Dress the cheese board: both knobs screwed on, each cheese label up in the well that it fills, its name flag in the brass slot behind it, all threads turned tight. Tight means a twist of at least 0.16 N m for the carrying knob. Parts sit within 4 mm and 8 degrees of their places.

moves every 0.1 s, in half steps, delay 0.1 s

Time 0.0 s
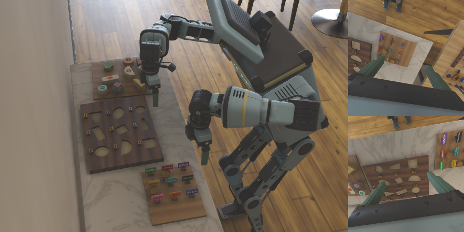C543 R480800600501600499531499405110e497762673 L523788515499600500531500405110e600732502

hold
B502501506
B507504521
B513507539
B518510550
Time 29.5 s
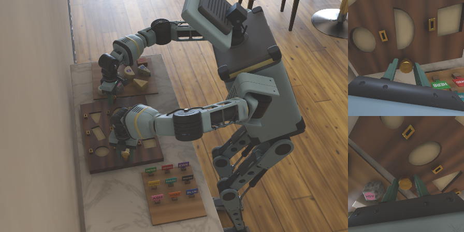C543 R431853655500600500477500403042e488789706 L452852564500600500599500487042e515768527

hold
R500500500500500500460 L502500501500500500460
R500500500501500498460 L501500498500500500460
R500500500500500500460 L501500498500500500460
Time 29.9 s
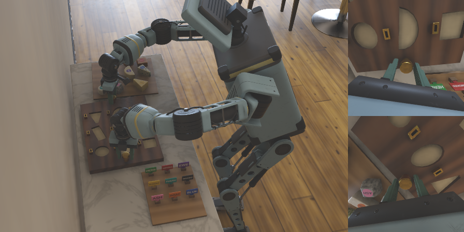C543 R431853655500600500481500402031e488789706 L453852564500600500600500491032e515768527

L498500499500500500468
R501500498500508500500 L498500499500508500500
R501500498500544500500 L498500499500544500500
R501500498500582500500 L498500499500582500500
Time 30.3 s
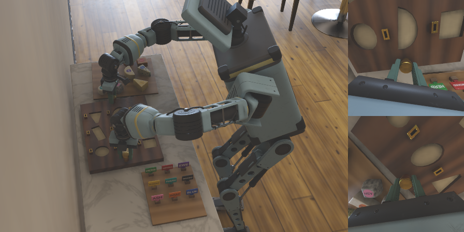C543 R431853655500600500475500403031e488789706 L453852564500600500599500485031e515768527

R501500498500600500500 L498500499500600500500
R501500498500604500500 L498500499500604500500
R499500497499604502500 L498500499502606501500
R499500497499604502500 L498500499502608501500e503512493
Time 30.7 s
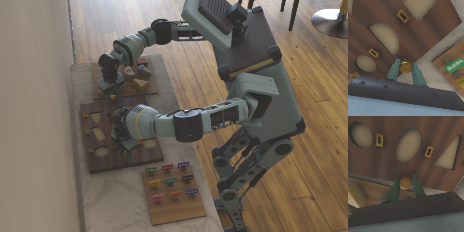C543 R431853655500600500417500444031e488789706 L453852564500600500564500423031e515770527

R499500497499604502500 L498500499500606500500
R499500497499606502500 L498498499500604500500
R497500497499604502500 L498498499502604501500
R497500497499604502500 L498498499502604501500e503514493
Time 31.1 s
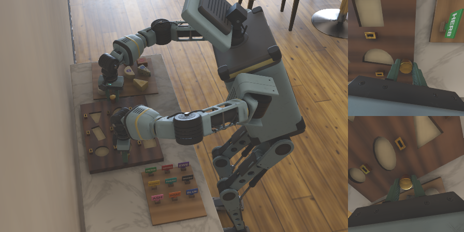C543 R431853655501600500402501518031e488789706 L453852564500600500491500400031e515771526

R497500497499606504500 L498498499501604498500
R497500497499606504500e499492502 L498498499501604498500
R497500497501604503500 L498498499502606501500
R495500496501604503500 L498498499502606501500
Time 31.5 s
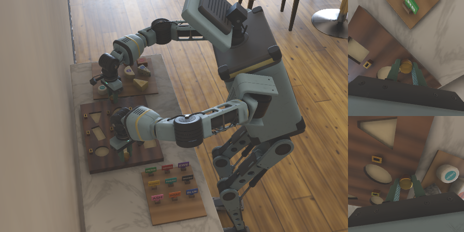C543 R431853655501600500442501581031e488789706 L453852564500600499424500435031e515774525

R494500498501606503500 L498498499501604498500
R494498498499606502500 L498498499501604498500e501512496
R494498498501604503500 L498498499500604500500
R496498499501604503500 L498498499500604500500
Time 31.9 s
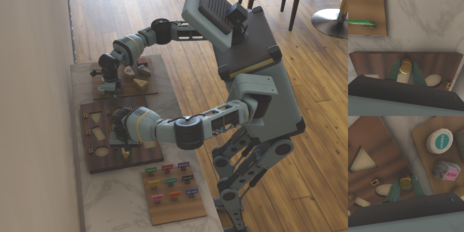C543 R431853655501600500516500599031e488789706 L453852564500600500400500507031e515775524

R496498499501604503500 L498498499500604500500
R496498500499606502500 L498498499500606500500
R496498500499606502500 L498498499500606500500e501508498
R496498500499606502500 L498498499500604500500
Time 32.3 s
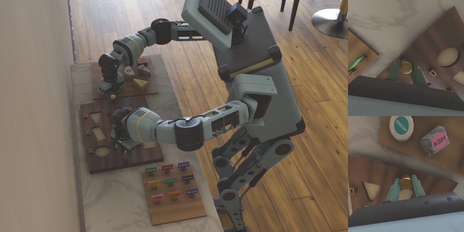C543 R431854655501600500580499560031e488789706 L453852564500600500434500575031e516776524

R496498500501606503500 L498498499500604500500
R496498500501604503500 L498498499500604500500
R497498501501606503500 L498498499500606500500e501508498
R497498501499598504500 L498498499500598500500
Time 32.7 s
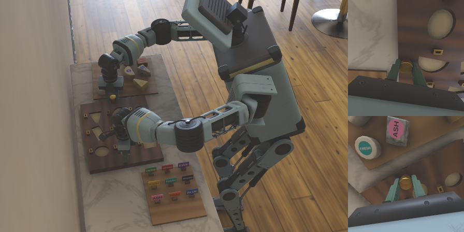C543 R431854655501600500599499487031e488789705 L453852564500600500505500600031e516777523

R497498501499562504500 L498498499500562500500
hold
R497498501502504501500
hold
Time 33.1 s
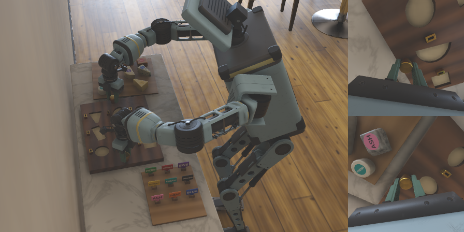C543 R431854655500600499588499452031e488789706 L453852564500600500541500591031e516778523

hold
R497498501499500502511 L498498499500500500511
hold
R500500500
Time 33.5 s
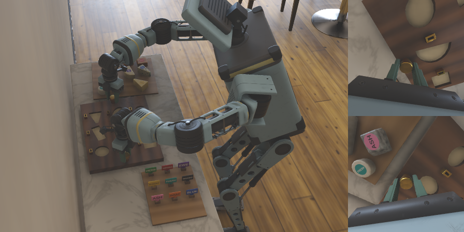C543 R431853655500600499587500451042e488788706 L453852563500600500541500591040e516778523

hold
R502500501503492499500 L500500500500492500500
R500500500503456499500 L500500500500456500500
R501500498500418500500 L500500500500418500500
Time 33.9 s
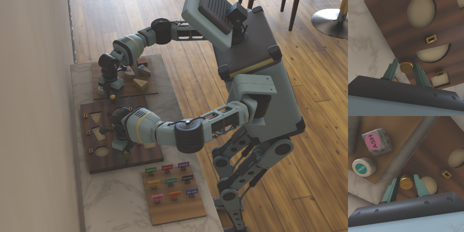C543 R431853655500600500590500457042e488788706 L452852563500600500536500593042e516778523

R500500500500400500500 L500500500500400500500e500500500
R499500502500396500500 L499498502499396502500
R500500500501394498500 L500500500499394502500
R500500500501396498500 L500500500500396500500
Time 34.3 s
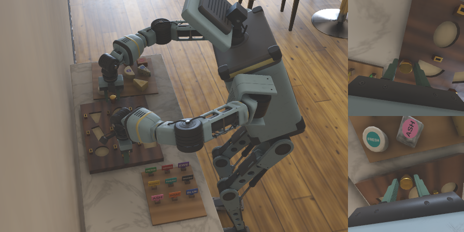C543 R431853655500600500596500528042e488789706 L452852564500600500464500593042e516777523

R500500500500396500500 L500500500500396500500e497498503
R500500500500396500500 L500500500500396500500
R500498500500396500500 L502500501500394500500
R498498499500396500500 L500500500500396500500
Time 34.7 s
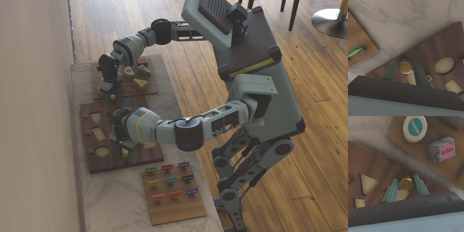C543 R431853655500600500540500591042e488789706 L452852564500600500405500532042e516776524

R500500500500396500500 L500500500500396500500e499496502
R500500500501396498500 L500500500500394500500
R500500500501396498500 L501500498500396500500
R501500498500396500500 L500500500498396499500
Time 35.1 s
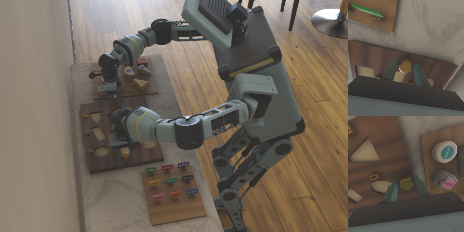C543 R431853655500600500475500597042e488789706 L452852564500600500406500465042e516775524

R500500500500396500500 L500500500500396500500e499494502
R499500502500396500500 L500500500500396500500
R500500500501396498500 L500500500500394500500
R500498500500396500500 L500498500500396500500e499496502
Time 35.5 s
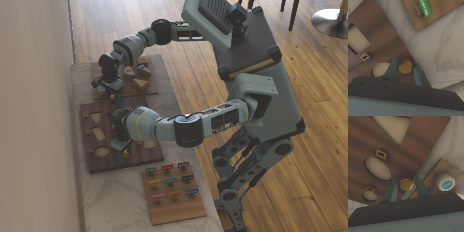C543 R431854655500600500414500551042e488789706 L452852563500600500457500410042e515773525

R500500500500394500500 L500500500500396500500
R500500500501396498500 L500500500500396500500
R501500498501396498500 L502500501500396500500
R500500500500396500500 L500500500498394499500
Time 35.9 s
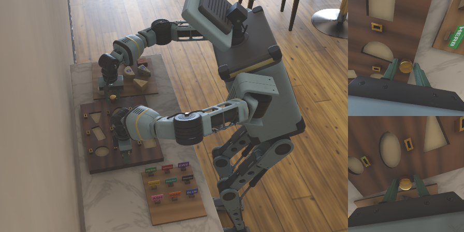C543 R431853655500600500406500467042e488789706 L453852563500600500541500409042e515771526

R500500500500396500500 L500500500498396499500e498492506
R500500500501396498500 L500500500500396500500
R500500500501396498500 L500500500499396502500
R500500500500402500500 L500500500499402502500
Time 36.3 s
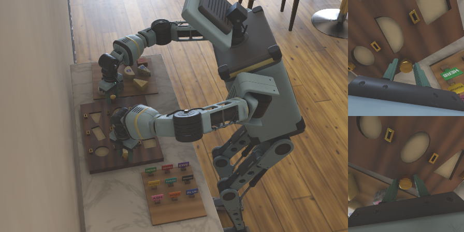C543 R431853655500600500455500411042e488789706 L452852563500600500593500464042e515768527

R499500502500438500500 L500500500500438500500
hold
hold
R501500498500500500460 L500500500500500500460
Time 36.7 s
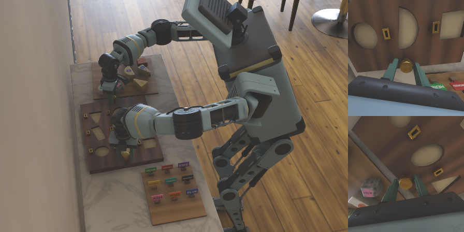C543 R431853655500600500481500402042e488790706 L452852564500600500600500491042e514768528

R500500500500500500460 L502500501500500500460
R500500500500500500465 L502500501500500500465
hold
R501500498500508500500 L499500502500508500500
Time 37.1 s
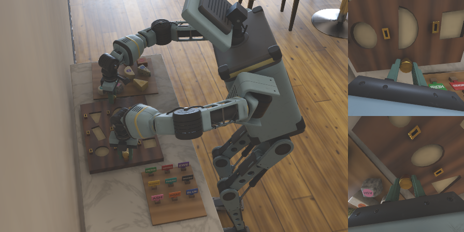C543 R431853655500600500481500402031e488790706 L453852563500600500600500491031e514767528

R501500498500544500500 L499500502500544500500e502510494
R501500498500582500500e500494500 L499498502502582501500
R499500497499600502500 L499498502502602501500
R499500497499604502500 L499498502502604501500
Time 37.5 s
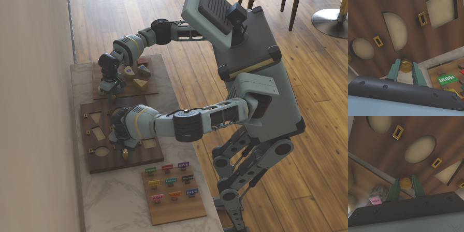C543 R431853655500600500437500423031e488789706 L452852563500600500583500444031e515770526

R499500497499604502500 L499498502500606500500
R499500497499606502500 L500498500500606500500
R499500497499606502500 L500498500503606499500
R499500497499606502500 L500498500501606498500e505514491
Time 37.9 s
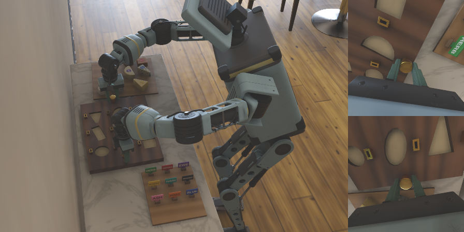C543 R431853655501600500402501480031e488789706 L452852564500600499529500404031e515771526

R497500497499604502500 L500498500500604500500
R497500497499604504500 L500498500502604501500
R497500497499606504500 L500498500501604498500
R497500497501606503500 L501498498501604498500
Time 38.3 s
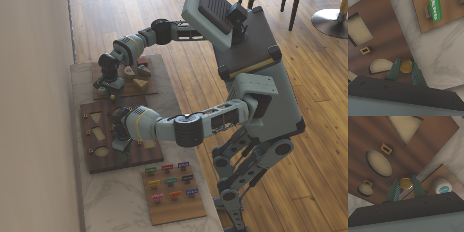C543 R431853655501600500415501553031e488789706 L452852564499600500454500411031e515773525

R497500497501604503500 L501498498501604498500
R496500499500604504500 L501498498501604498500e501510496
R496500499500606504500 L499498497501604498500
R496498499501606503500e499492497 L499498497501604498500
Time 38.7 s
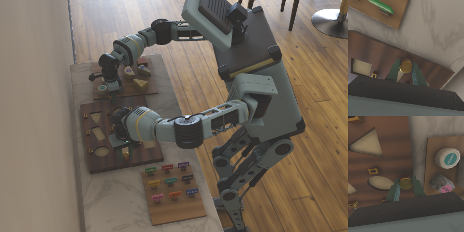C543 R431853655500600500486500599031e488789706 L453852564500600500402500478031e515775524

R496498499499606502500 L499498497500604500500
R496498499499606502500 L499498497500606500500
R496498499499604502500 L497498497500606500500
R496498499499604502500 L497498497500604500500e501512496
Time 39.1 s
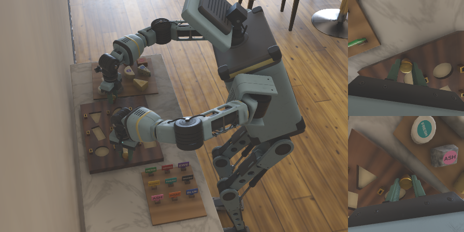C543 R431853655500600500551500586031e488788706 L453852564500600500410500544031e516776524

R496498500499606502500 L497498497500604500500
R496498500499606502500 L497498497500604500500
R496498500501606503500 L496498499500604500500
R497498501501606503500 L496496499500604500500
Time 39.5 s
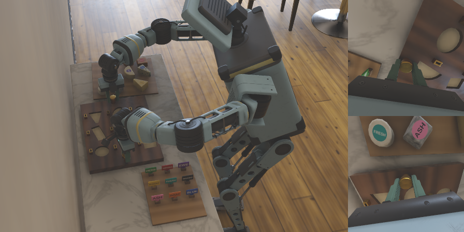C543 R431854655501600500597500526031e488788706 L453852564501600500467500594031e516777523

R497498501499606502500 L496496499500606500500
R497498501499598502500 L496496499501598503500e501508496
R498498499499562502500 L496496500501562503500
hold
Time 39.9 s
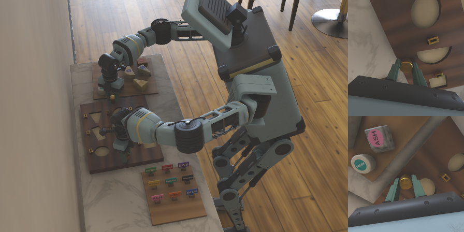C543 R431854655501600500590499455031e488789705 L453852564500600500537500593031e516778523

L496496500
hold
R498498499501500503511 L496496500502500501511
hold
R500500500500500500500
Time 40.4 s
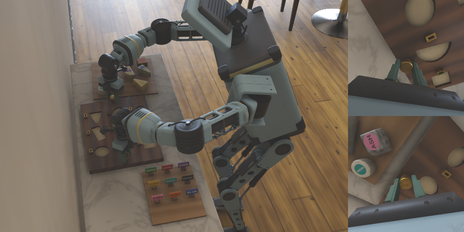C543 R431853655500600500588500452034e488788706 L453852564500600500542500591033e516779523

hold
R500500500500492500500 L502502501500492500500
R500500500500456500500 L502502501500454500500
R500500500500416500500 L500500500500414500500
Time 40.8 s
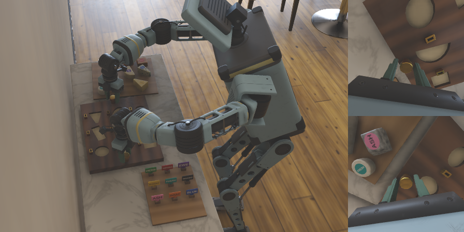C543 R431853655500600500589500454042e488788706 L452852564500600500539500592042e516778523

R499500502500396500500 L500500500498396499500
R499500502500392500500 L500498500497392501500e497498503
R500500500501392498500 L500500500499392502500
R500500500503390499500 L500500500500390500500
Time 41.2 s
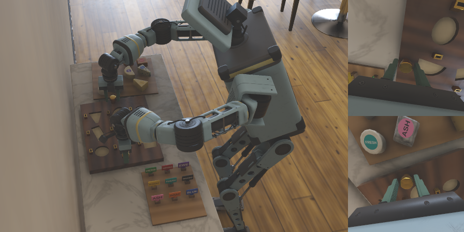C543 R431853655500600499598500521042e488789706 L452852564500600500471500596042e516777524

R501500498500390500500 L500500500500390500500
R500500500500392500500 L500500500500392500500e499496502
R499500502500392500500 L500500500500392500500
R500500500500392500500 L500500500500390500500
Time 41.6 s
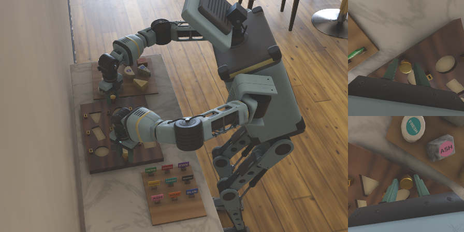C543 R431853655500600500552500585042e488789706 L453852564500600500411500545042e516776524

R500500500500392500500 L500500500500392500500e499494502
R500498500500390500500 L500498500500392500500
R500498500500390500500 L500500500498390499500
R500500500501392498500 L500500500498390499500e499498502
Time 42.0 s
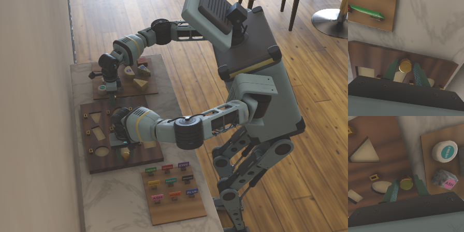C543 R431853655500600500465500594042e488789706 L453852563500600500410500457042e515774525

R500500500501392498500 L500500500500392500500
R501500498500392500500 L501500498500392500500
R500498500500392500500 L500498500499392502500
R499500502500392500500 L500500500500390500500
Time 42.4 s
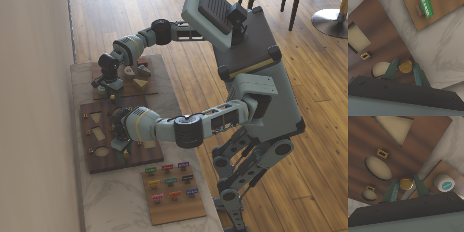C543 R431853655500600500413500549042e488789706 L452852564500600500459500409042e515773525

R500500500501392498500 L500500500500390500500
R500500500501392498500 L500500500500390500500e499492504
R501500498500390500500 L500500500500392500500
R500500500500392500500 L500500500500392500500
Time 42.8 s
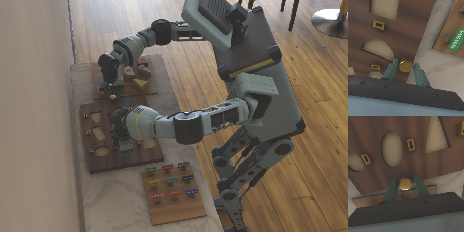C543 R431853655500600500404500471042e488789706 L452852563500600500538500408042e515771526

R500500500501392498500 L500500500498392499500e498492506
R500500500501390498500 L500500500498390499500
R500500500500392500500 L500500500500392500500
R500500500500392500500 L500500500499392502500
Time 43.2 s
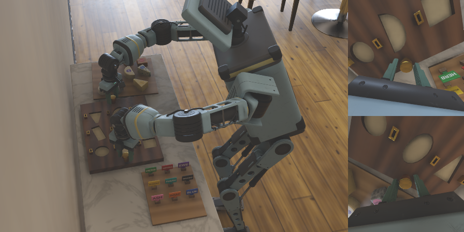C543 R431853655500600500455500411042e488789705 L452852564500600500593499464042e514769527

R500500500500392500500 L502500501499392502500e499492504
R500500500501398498500 L502500501500398500500
R499500502501436498500 L500500500500436500500
R500500500500476500500 L498500499500476500500
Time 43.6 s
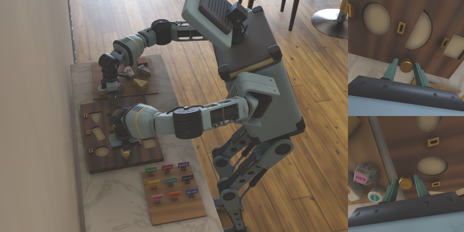C543 R431853655500600500537500407042e488790705 L453852564500600500589500546042e514766528

hold
R500500500500500500460 L500500500500500500460
R500500500500502500460 L500500500500502500460
R500500500500502500462 L500500500500502500465
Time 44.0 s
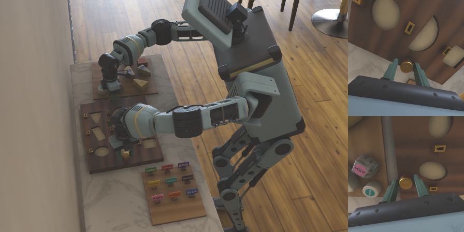C543 R431853655500600500541500409039e488790706 L452852564500600500587500550036e514766528

hold
R500500500500506500500 L500500500500506500500
R500500500500542500500 L498500499500542500500
R500500500500582500500 L498500499500582500500
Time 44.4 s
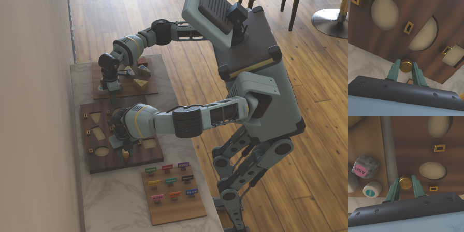C543 R431853655500600500539500408031e488790706 L453852564500600500588500548031e514766528

R500500500500600500500 L498500499500600500500
R500500500500604500500e498492499 L498500499500604500500
R501500498502604501500 L500500500502606501500
R501500498501604503500 L500498500502606501500
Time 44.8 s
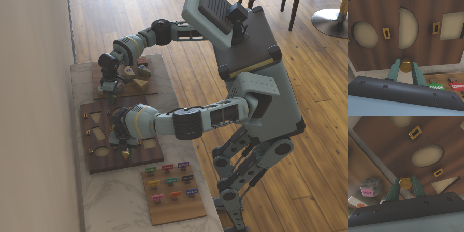C543 R431853655500600500464500407031e488789706 L453852564500600500596500473031e515769527

R501500498499604502500 L500498500500606500500
R499500497499604502500 L500498500500606500500e503514493
R499500497499604502500 L500498500500604500500
R499500497497604501500 L500498500501604498500
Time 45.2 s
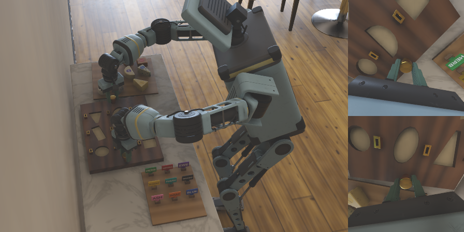C543 R431853655500600501414501450031e488789706 L453852564500600500558500418031e515771526

R499500497497604501500 L500498500501604498500
R497500497499606502500 L500498500500606500500
R497500497499606502500 L498498499502606501500
R497500497499604504500 L498498499503604499500e502514494
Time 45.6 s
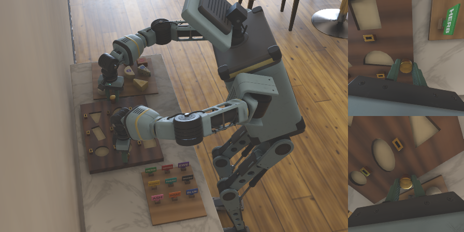C543 R431853655501600500403501524031e488789705 L453852564500600499484499401031e515772525

R497500497500604504500 L498498499501604498500
R497500497501604503500 L498498499500606500500
R497500497501604503500 L498498499502606501500
R496500499500604504500 L498498499502604501500
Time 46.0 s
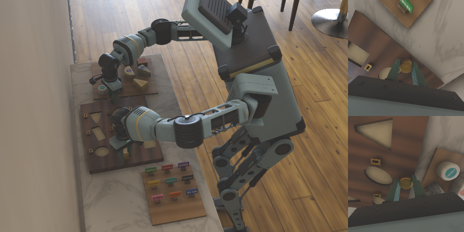C543 R431853655501600500448501585031e488789706 L453852564500600499419500441031e515774525

R496500499501604503500 L498498499500604500500e501510496
R496500499499604502500 L498498499500604500500
R496500499499606502500e499492497 L498498499500606500500
R496500499501604503500 L498498499500604500500
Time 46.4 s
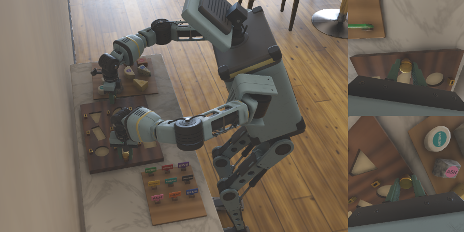C543 R431853655501600500531500595031e488789706 L453852564500600500403500523031e516776524

R496500500501604503500 L498498499500604500500
R496498500499606502500 L498498499500606500500e501510496
R496498500499606502500 L498498499500606500500
R498498499499600502500 L498498499500600500500
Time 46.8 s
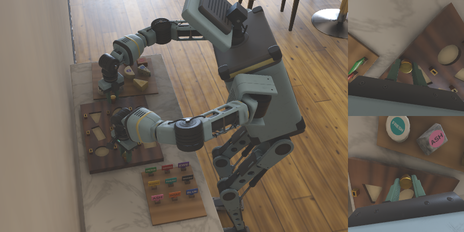C543 R431853655500600500583500555031e488788706 L453852564500600500438500579032e516777523

R498498499499564502500 L500498500500564500500
hold
R498500499 L500498500500506500500
hold
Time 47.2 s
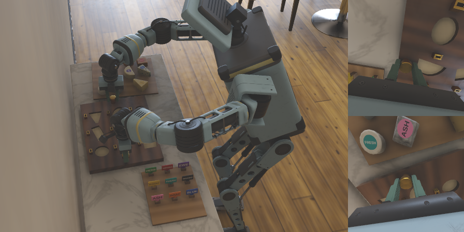C543 R431853655500600500599500512031e488788706 L452852564500600500480500598031e516778523

hold
hold
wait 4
R498500499500532500500 L500498500500532500500
R498500499500564500500 L500498500500564500500
